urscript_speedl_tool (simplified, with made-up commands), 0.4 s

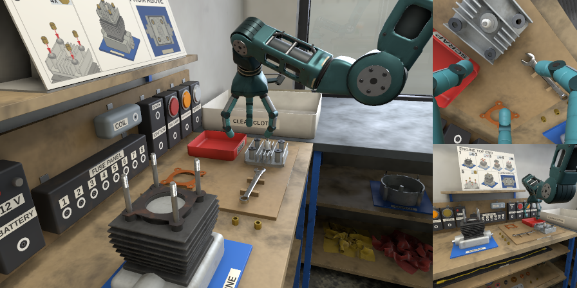R 77 266 768, 0 100 1, -11 0 -99, 90, tips 0 -55 152, 46 26 152, -46 26 152. Base. Camera 1231, -1 37 93, 100 4 0

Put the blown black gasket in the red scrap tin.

speedl(in_tool([-0.128, 0.196, -0.087, 0.01, 0.00, -0.75]), a=5)
rq_move(76)
set_thumb([0.000, 0.000, 0.000])
set_index([0.000, 0.000, 0.000])
set_middle([0.000, 0.000, 0.000])
set_base([0.000, 0.000, 0.000])
